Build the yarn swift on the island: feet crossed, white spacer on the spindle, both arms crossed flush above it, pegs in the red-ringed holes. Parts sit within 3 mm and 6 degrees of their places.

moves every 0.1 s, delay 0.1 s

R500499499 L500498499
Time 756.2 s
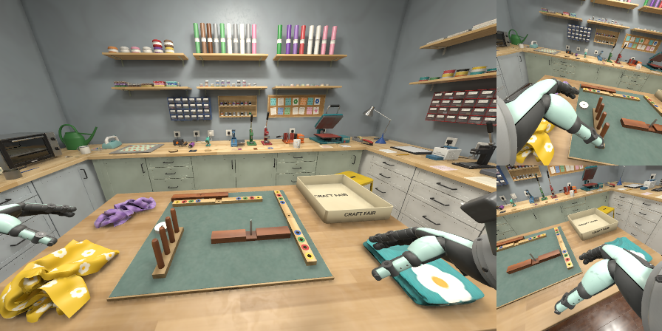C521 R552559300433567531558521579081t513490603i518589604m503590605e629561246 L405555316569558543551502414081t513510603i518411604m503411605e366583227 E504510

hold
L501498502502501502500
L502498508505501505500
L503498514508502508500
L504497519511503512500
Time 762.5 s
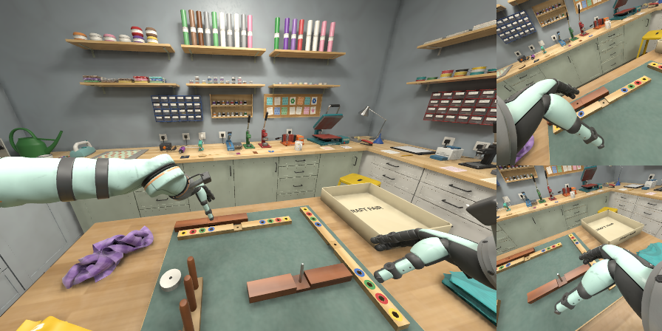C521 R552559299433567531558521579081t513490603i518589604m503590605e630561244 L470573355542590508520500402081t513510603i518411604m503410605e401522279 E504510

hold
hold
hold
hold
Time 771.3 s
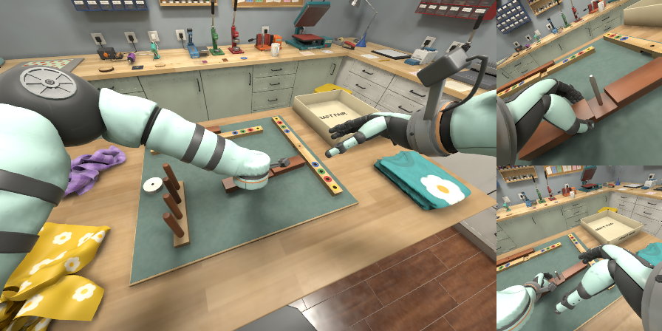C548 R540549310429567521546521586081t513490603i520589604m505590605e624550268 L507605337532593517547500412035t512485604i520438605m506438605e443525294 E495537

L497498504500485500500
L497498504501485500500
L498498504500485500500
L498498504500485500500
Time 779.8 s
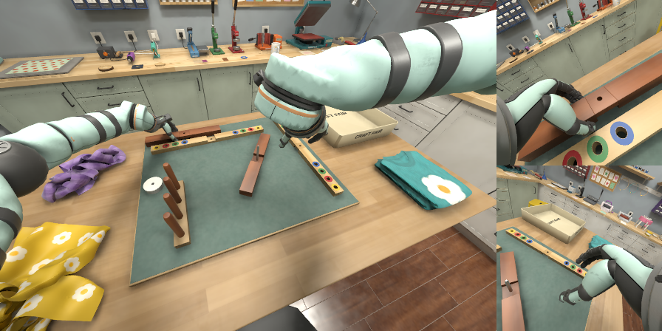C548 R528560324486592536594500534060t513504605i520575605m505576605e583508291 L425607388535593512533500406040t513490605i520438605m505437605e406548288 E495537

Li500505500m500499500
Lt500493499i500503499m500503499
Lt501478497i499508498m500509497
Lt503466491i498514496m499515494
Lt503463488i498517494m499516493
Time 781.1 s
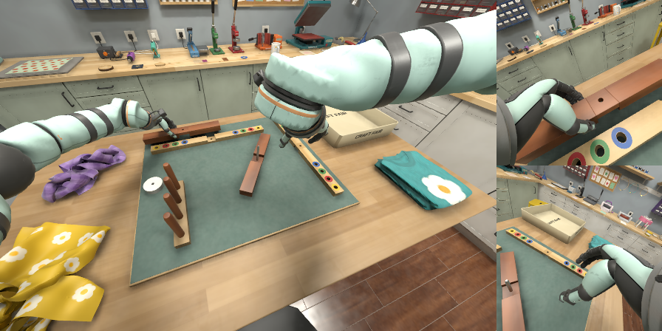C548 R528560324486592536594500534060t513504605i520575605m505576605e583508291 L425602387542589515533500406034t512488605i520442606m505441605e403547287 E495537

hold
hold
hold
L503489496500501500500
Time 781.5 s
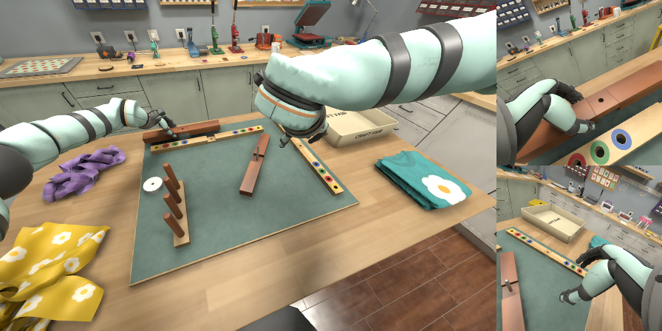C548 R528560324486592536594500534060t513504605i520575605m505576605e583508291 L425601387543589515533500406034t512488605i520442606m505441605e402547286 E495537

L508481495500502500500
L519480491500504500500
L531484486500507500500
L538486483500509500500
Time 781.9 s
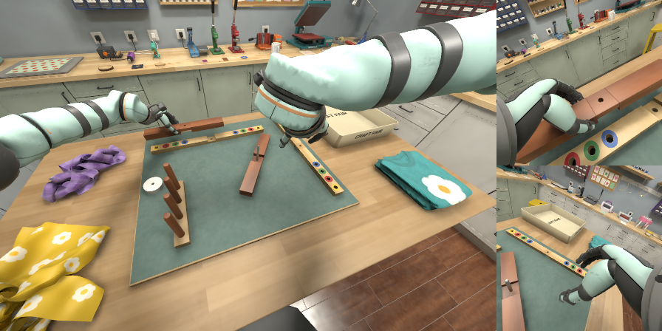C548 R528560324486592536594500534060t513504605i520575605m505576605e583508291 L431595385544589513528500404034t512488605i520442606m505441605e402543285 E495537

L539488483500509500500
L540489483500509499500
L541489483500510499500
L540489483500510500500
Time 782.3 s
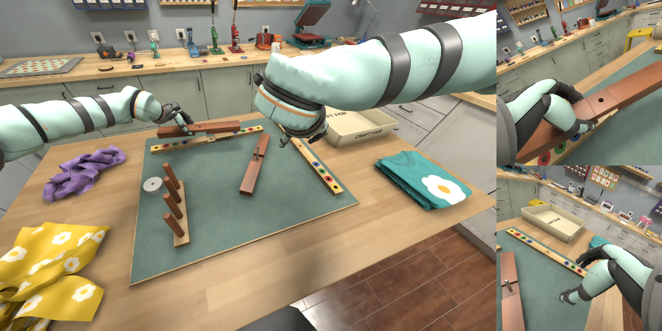C548 R528560324486592536594500534060t513504605i520575605m505576605e583508291 L448591378545589507515500401034t512488605i520442606m505441605e401538285 E495537

L540489483500509500500
L540489483500509500500
L540489483500509500500
L541489483500509500500
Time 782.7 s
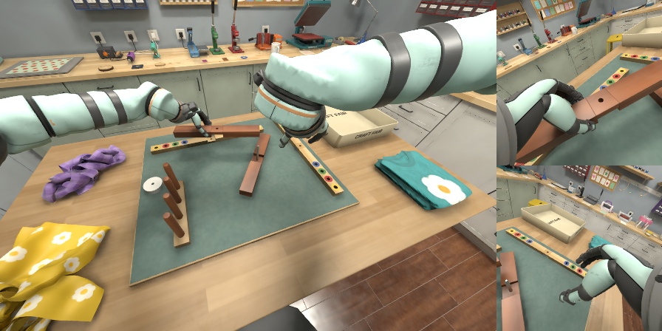C548 R528560324486592536594500534060t513504605i520575605m505576605e583508291 L466587371545589501501500400034t512488605i520442606m505441605e404535286 E495537

L540489483500510500500
L541489483500510499500
L540489483500509499500
L541490483500509500500e521494507
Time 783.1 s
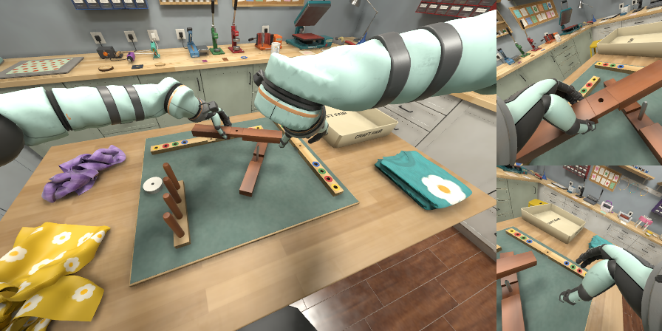C548 R528560324486592536594500534060t513504605i520575605m505576605e583508291 L484583364545589494486500401034t512488605i520442606m505441605e410532289 E495537

L539493484500509500500
L530503487500507500500
L519513491500504500500
L509513495
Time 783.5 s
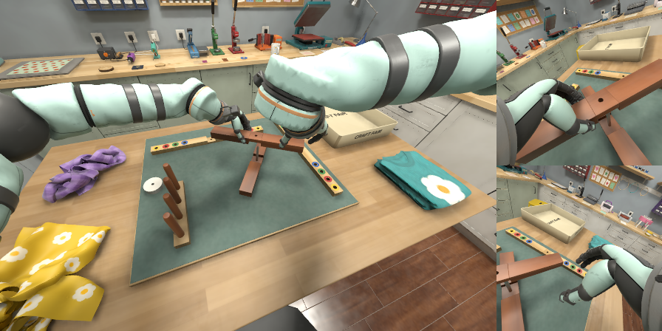C548 R528560324486592536594500534060t513504605i520575605m505576605e583508291 L499584359543590489475500403034t512488605i520442606m505441605e418531292 E495537

L502509497500501499500
L499504498
hold
hold
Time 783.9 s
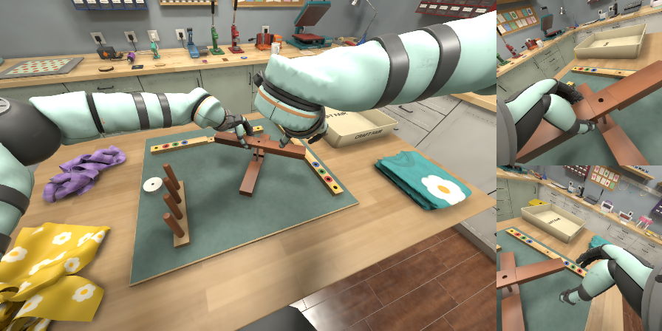C548 R528560324486592536594500534060t513504605i520575605m505576605e583508291 L500588358543589488473500404034t512488605i520442606m505441605e420534293 E495537

hold
hold
hold
L499498499
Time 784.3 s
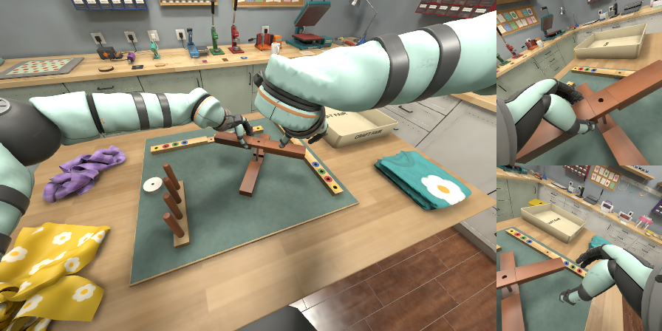C548 R528560324486592536594500534060t513504605i520575605m505576605e583508291 L500588358543589488473500404034t512488605i520442606m505441605e420534293 E495537

hold
hold
hold
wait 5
L500499498500499501500
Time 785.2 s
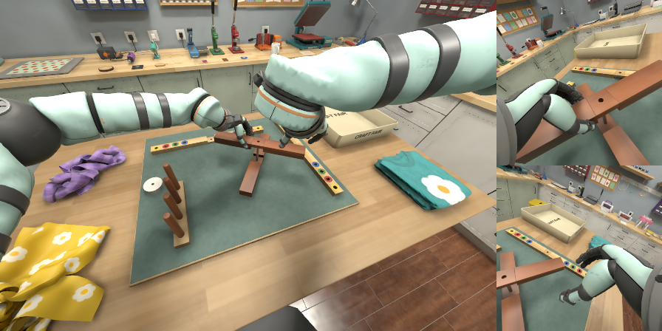C548 R528560324486592536594500534060t513504605i520575605m505576605e583508291 L500588358543589488473500404034t512488605i520442606m505441605e420534293 E495537

L500500498500499502500
L500503498
L500506498
L499507498
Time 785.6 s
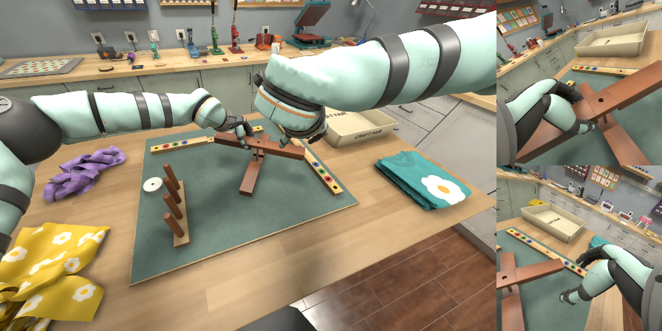C548 R528560324486592536594500534060t513504605i520575605m505576605e583508291 L500589358542590489474500403034t512488605i520442606m505441605e420534293 E495537

L499508498
L500513498
L500517498
L499514499
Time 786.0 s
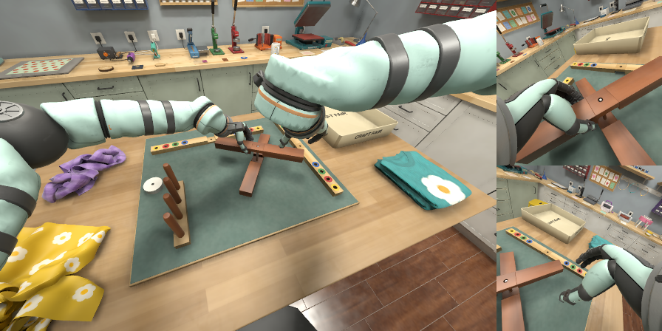C548 R528560324486592536594500534060t513504605i520575605m505576605e583508291 L500594358542590489474500403034t512488605i520441606m504441605e421536293 E495537

L500508499501500500500
L500504498
L500502498
hold
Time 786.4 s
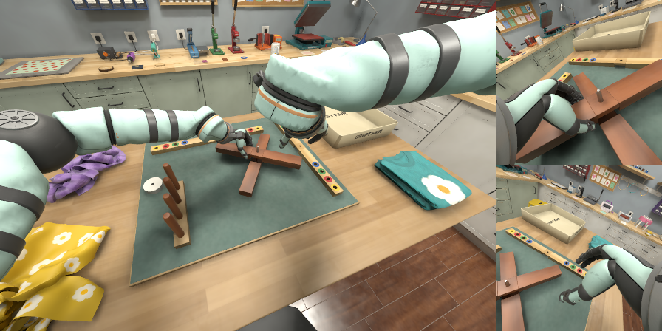C548 R528560324486592536594500534060t513504605i520575605m505576605e583508291 L500599358542590489474500403034t512488605i520441606m504441605e421539294 E495537

hold
hold
hold
hold
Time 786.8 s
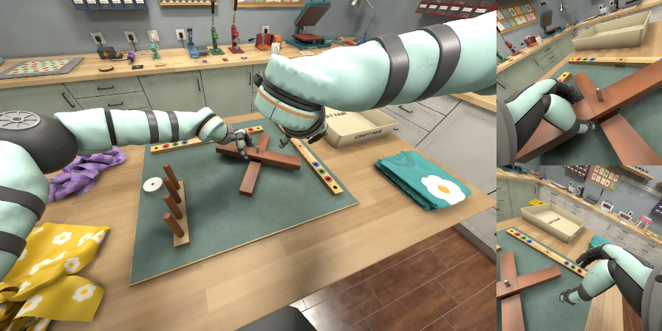C548 R528560324486592536594500534060t513504605i520575605m505576605e583508291 L500600358542590489474500403034t512488605i520441606m504441605e421540294 E495537

hold
hold
hold
L499499498
hold
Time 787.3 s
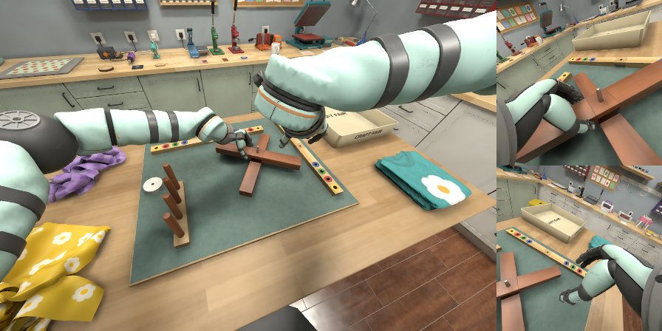C548 R528560324486592536594500534060t513504605i520575605m505576605e583508291 L500600358542590489474500403034t512488605i520441606m504441605e421540294 E495537

L499501498
L500504498
L500505498
L500505499
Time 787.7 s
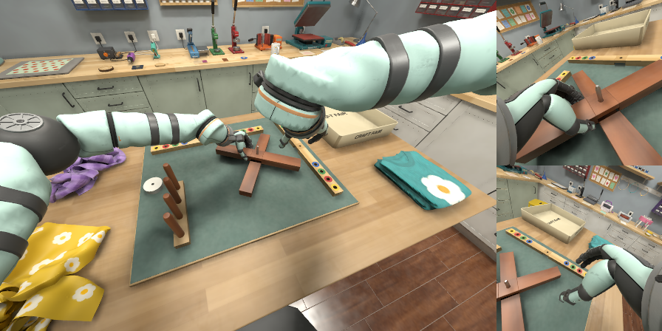C548 R528560324486592536594500534060t513504605i520575605m505576605e583508291 L500602358542590489474500403034t512488605i520441606m504441605e421540294 E495537

L499505499
L499504498
L500504498t505463487i497520493
L500505498
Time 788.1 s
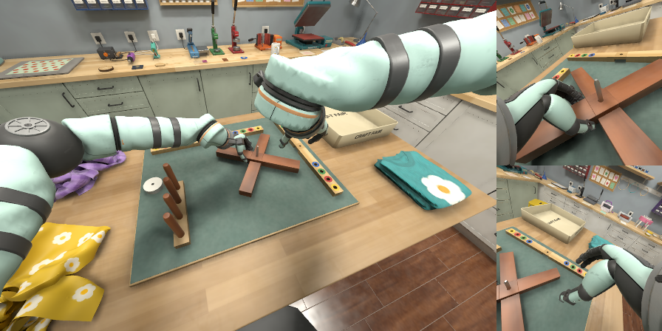C548 R528560324486592536594500534060t513504605i520575605m505576605e583508291 L500605358542590489474500403034t512488605i520441606m504441605e421542294 E495537

L500503498
L500501498
hold
hold
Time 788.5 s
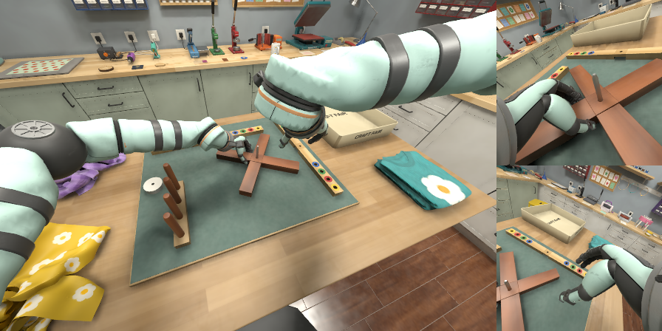C548 R528560324486592536594500534060t513504605i520575605m505576605e583508291 L500607358542590489474500403034t513488605i518441605m504441605e422544295 E495537

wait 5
L500498498t501480496i500510497m501509497
Lt500499500i500501500m500501500
Lt500501500i500499500m500499500
Lt500501500i499498500m499499500
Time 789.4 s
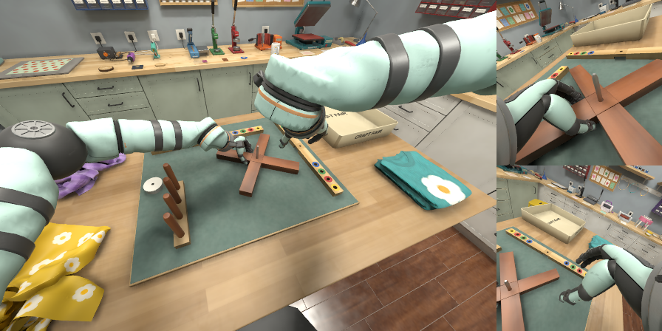C548 R528560324486592536594500534060t513504605i520575605m505576605e583508291 L500607358542590489474500403035t513489605i519441606m505441605e422544294 E495537

Lt500501500i499498500m500498500
Lt500502500i500498500m500498500
Lt500505500i501492500m500491500
Li501491500m501490500
Lt500501500
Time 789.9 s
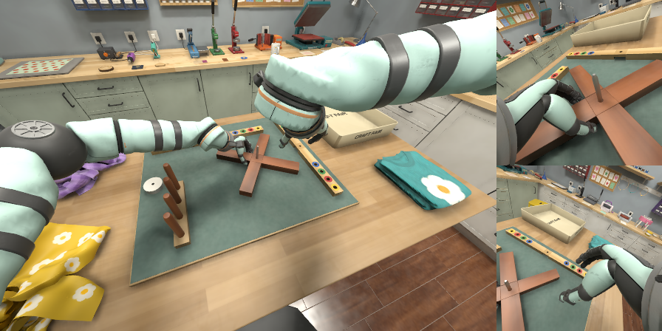C548 R528560324486592536594500534060t513504605i520575605m505576605e583508291 L500607358542590489474500403044t513492605i518436606m504436606e422544295 E495537

Li501497500
hold
Lt500499500
hold
Lt500499500
hold
R502499501 L500494498
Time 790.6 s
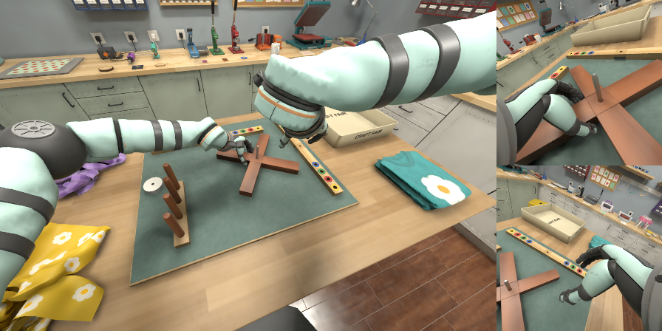C548 R528560324486592536594500534060t513504605i520575605m505576605e583508291 L500607358542590489474500403051t513493605i520429606m505429606e422544295 E495537

R505501504 L500486498
R507501506501501500500 L500477498
R508501507e503500498 L500471498
R510502510e506500497 L491469495500498500500t500506500i500493500m500494500
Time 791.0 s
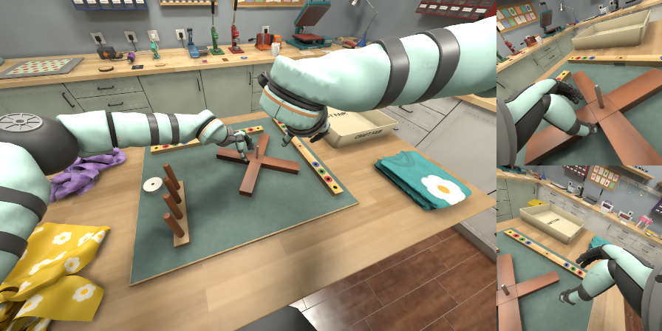C548 R530561327487592537594500533060t513504605i520575605m505576605e585509291 L500600358542590489474500403051t513493605i520429606m505429606e421540294 E495537

R513503514501500500500 L476470488500495500500t500509500i500490500m500491500
R514504516 L463474483500492501500
R515505516501500500500 L456480480499490501500
R516505517 L454483479499490501500
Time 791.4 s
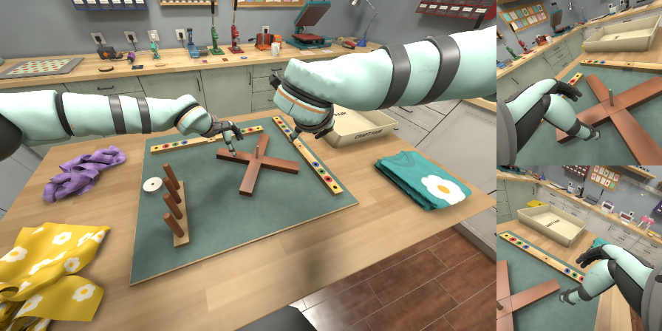C548 R536563333487592537594500533060t513504605i520575605m505576605e588510289 L488588353542591494484501401068t513501605i520420606m505420606e411530289 E495537

R516505518502500500500 L453485479499490502500
R517505518 L453485479499489502500
R518505518 L453484479500489501500
R518505519502500500500 L453484479500490501500
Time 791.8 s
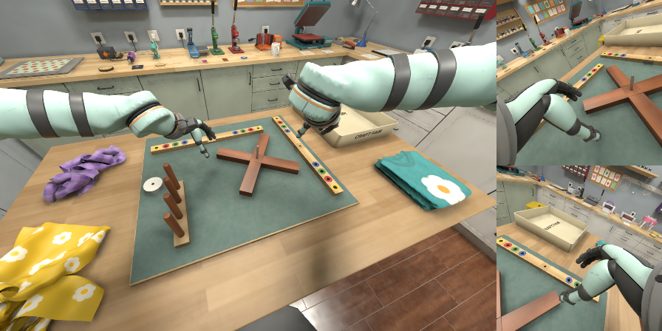C548 R544566342486591539594500534060t513503605i520575605m505576605e594514289 L468582344541591500500500400069t513502605i520420606m505420606e395523277 E495537

R517504519 L453485479499490502500
R517505518 L453484479499489502500e477490464
R517505518501500501500 L453484479499489502500
R516504516502500501500 L454485479499489502500
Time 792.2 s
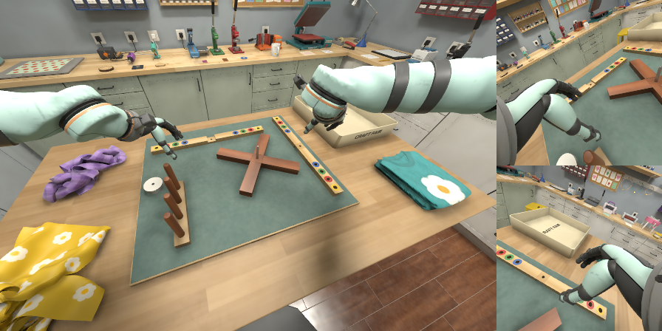C548 R551569351486591540594500533060t513504605i520575605m505576605e598518288 L447575336539592507516500401069t513502605i520420606m505420606e383519260 E495537

R513504514 L453488479499489501500
R511503512 L458501482499491501500
R511503511501500500500 L468522486499493501500
R510502510 L480539491499495501500
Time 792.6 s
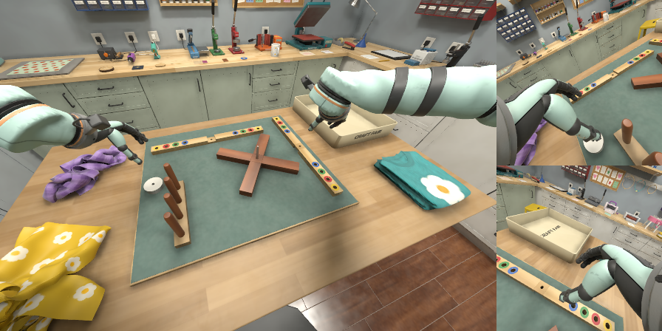C547 R557572358486590541594500533060t513503605i520575605m505576605e600521288 L428574328537592512531500405069t513502605i520420606m505420606e374520244 E495537

R507501507501500500500 L492547496
R505500504 L499545499
R503500502 L501538499
R503499501 L501527498e503506513
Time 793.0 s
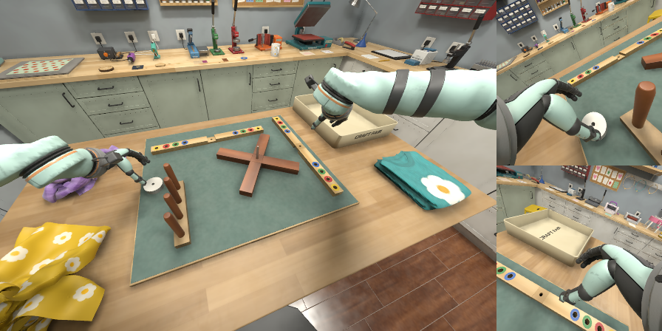C548 R560573361486590542594500533060t513503605i520575605m505576605e601522288 L424594327536593512534499406069t513502605i520420606m505420606e372526244 E495537

R502498500 L500515498e503502509
R502498500 L501507499e501504506
R502499500 L500504499
L500501499
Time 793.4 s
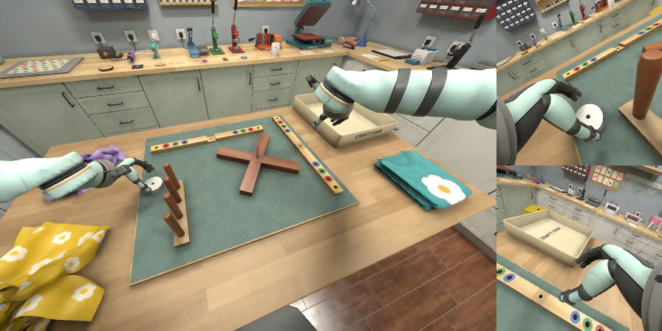C548 R561572362486590542594499533060t513503605i520575605m505576605e601522288 L425601327536593512534499406070t513502605i520420606m505420606e373528247 E495537

hold
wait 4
L501499500
hold
hold
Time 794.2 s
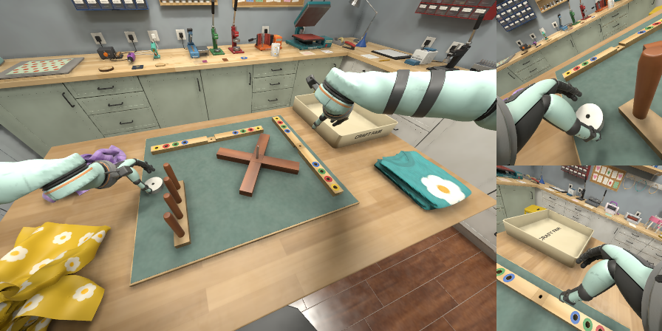C548 R561573362486590542594499533060t513503605i520575605m505576605e601523288 L425601327536593512534499406070t513502605i520420606m505420606e373529248 E495537

hold
L501504498501500501500
L501509497
L501510498
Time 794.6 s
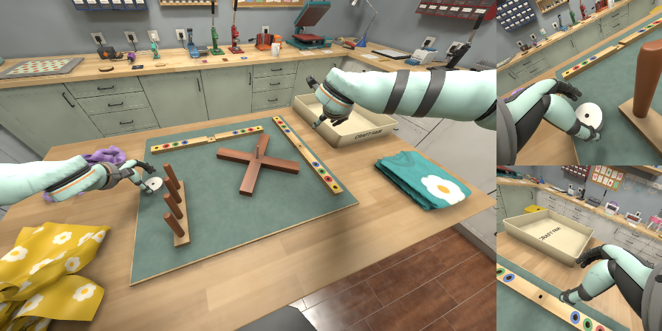C548 R561573362486590542594499533060t513503605i520575605m505576605e601523288 L425603327535593513534500406070t513502605i520420606m505420606e373529249 E495537

L500508499t500498500i500501500m500502500
L500505499t500496500i500503500m500504500
L500502499m500504500
Lt500496500i500503500m500505500
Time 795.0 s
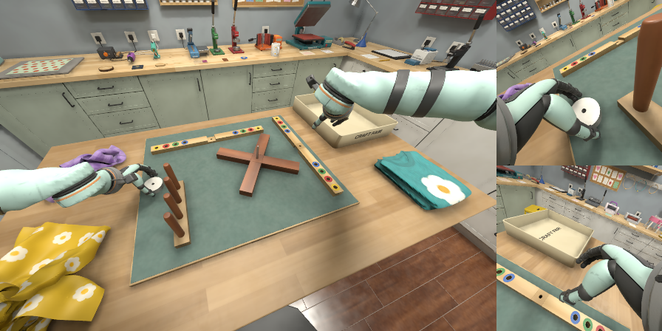C548 R561573362486590542594499533060t513503605i520575605m505576605e601523288 L425607326535593513534500406064t513499605i520422606m505422606e373531250 E495537

Lt500496500i500503500m500505500
Lm500505500
Lt500496500i500503500m500505500
Lm500505500
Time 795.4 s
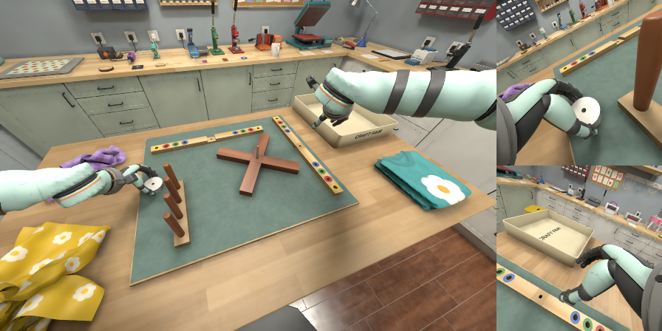C548 R561573362486590542594499533060t513503605i520575605m505576605e601523288 L425607326535593513534500406056t513495605i520425606m505428606e373531250 E495537

Lt500500499i500503500m500505500
Lt500502500m500500499
Lt500501500i500503500
L501497499i500503499
L501488499i500503499
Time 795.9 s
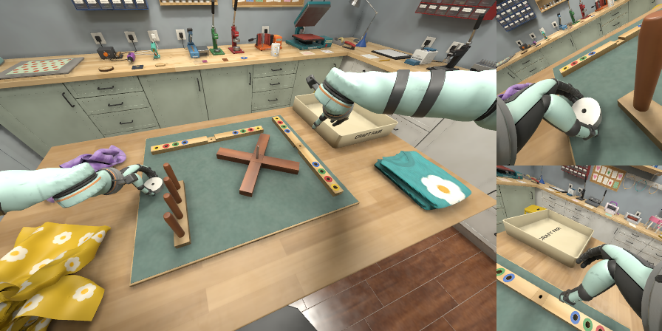C548 R561573362486590542594499533060t513503605i520575605m505576605e601523288 L425607326535593513534500406055t513497604i520428606m505430605e373531250 E495537

L500478499i500504500
L500465499i500505500
L501456499i500505500
L502452499i500505500
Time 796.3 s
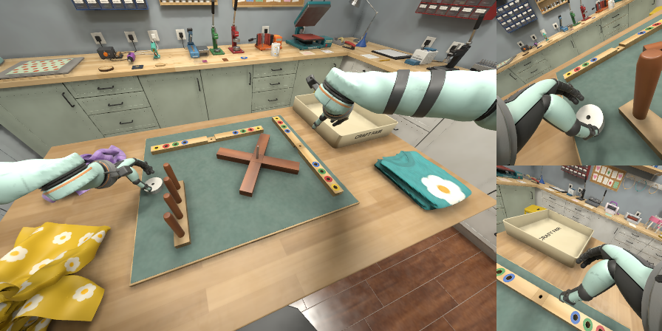C548 R561573362486590542594499533060t513503605i520575605m505576605e601523288 L425598326535593513534500406052t513496604i520433605m505430605e373528246 E495537

L505452500i500504500
L513454503i500504500e507483502
L522460506i500504500e511483513
R501499500 L533473510i500504500
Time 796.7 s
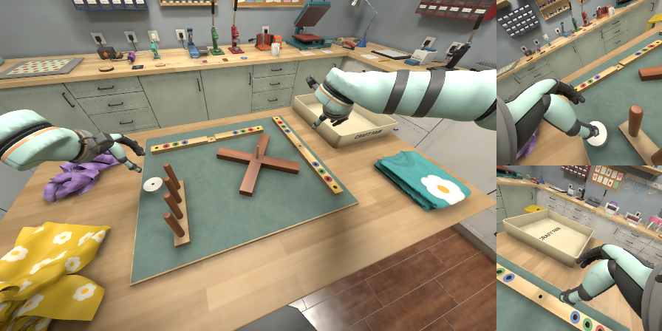C548 R561573362486590542594499533060t513503605i520575605m505576605e601523288 L427578327535593513534500406049t513496605i520439605m505430605e374521243 E495537

L541486513i500504500
L545497515i500504500
L545504515i500504500
L545507514i500504500
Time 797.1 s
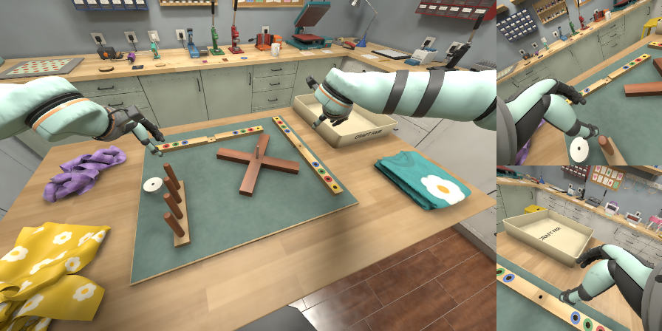C548 R561573362486590542594499533060t513503605i520575605m505576605e601523288 L444571333535593512534500406047t513496605i520444605m505430605e382516256 E495537

L545506513i500504500
L545507513i500505500e535499535
L545507514i500505500e538500533
L544506514i500505500
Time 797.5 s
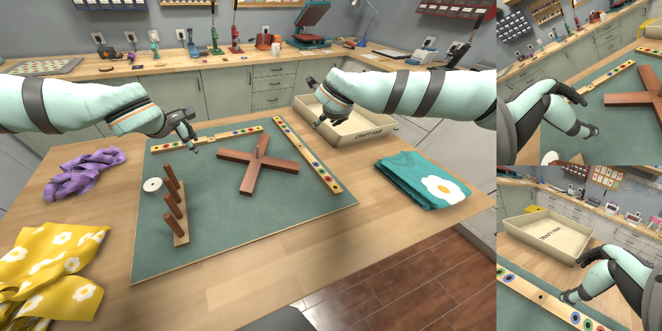C548 R561573362486590542594499533060t513503605i520575605m505576605e601523288 L464575340535593512534500406044t513496605i520449605m505430605e396515273 E495537

L544506514i500505500
L544507514500500499500i500505500
L544507514t500498500
L544507514t500493500i500502499m500503500
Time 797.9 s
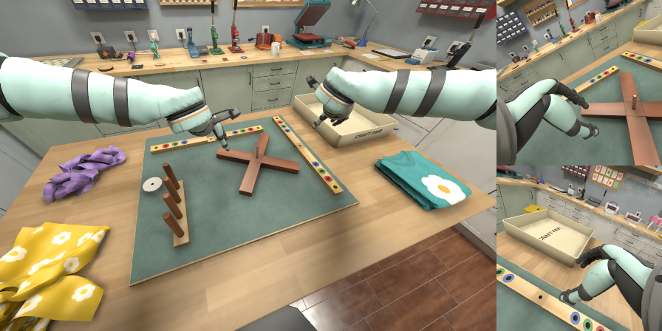C548 R561573362486590542594499533060t513503605i520575605m505576605e601522288 L484578347535593512534499406041t513496605i520455606m505430605e413517285 E495537

L543506514t500497500i500502500m500502501
L538506512t500494500m500505500
L531507509t500493500m500505500
L517508506m500505500
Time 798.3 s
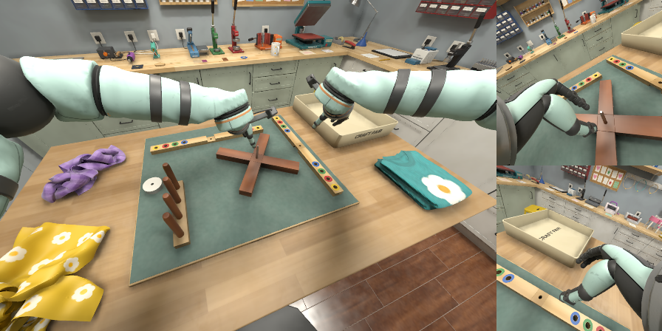C548 R561573362486590542594500533060t513503605i520575605m505576605e601522288 L503582353535593512534499406034t513491605i520457606m505432605e431521292 E495537

L505508502t500494500m500505500
L500504500t500494500m500505500
L498500499t500494500m500505500
Lt500494500m500505500
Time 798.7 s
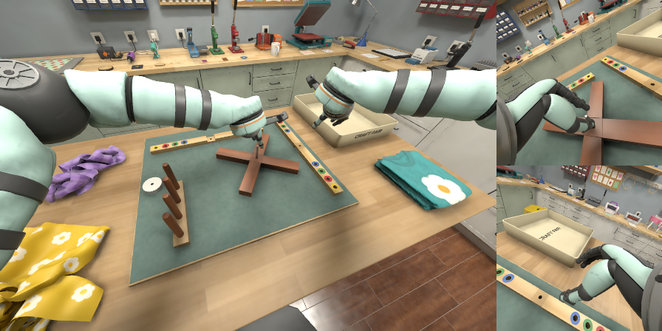C548 R560573362486590542594500533060t513503605i520575605m505576605e601522288 L508585355535593512534499406022t513483605i520458606m505439605e437524293 E495537

Lt499494500m500505500
Lt499494500m500505500
Lt500494500m500505500
Lt500494500m500505500
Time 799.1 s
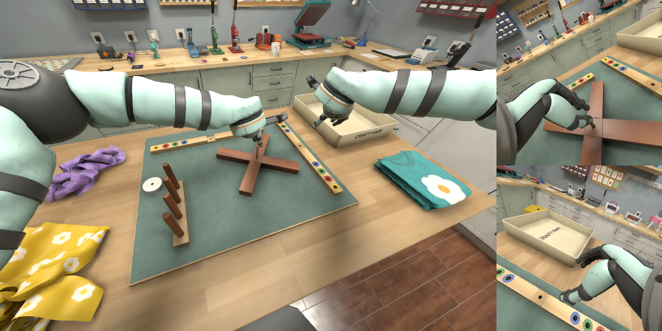C548 R561573362485590542594500533060t513503605i520575605m505576605e601522288 L508586355535593512534500406012t513476605i520458606m505445605e436524294 E495537

L498499499t500494500m500505500
Lt500494500m500505500
L498498498t500494500m500505500
Lt500494500m500505500
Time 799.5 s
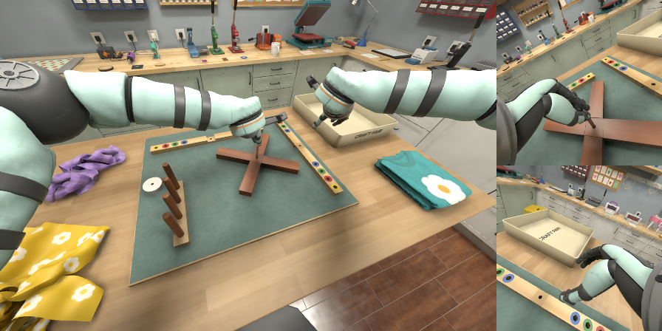C548 R561573362486590542594500533060t513503605i520575605m505576605e601522288 L508586355535593512534500406002t513469605i520458606m505451605e436524294 E495537

L499498499m500505500
L499494499t500495498i500502499m500502499
L499486499t501490496i499505498m500503498
L499477499t501488496i498506498m500504498
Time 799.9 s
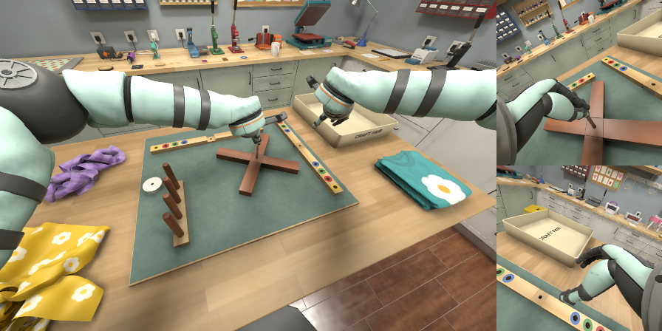C548 R561573362486590542594500533060t513503605i520575605m505576605e601522288 L508585355535593512534500406000t513465605i520458606m505456605e436524293 E495537

L499469498t501494498i499503499m500502499
L491466495t501499500i500499500m500498500
L478469491t500515502i503485502m500484502
L465479487t500532501i502468502m501472502
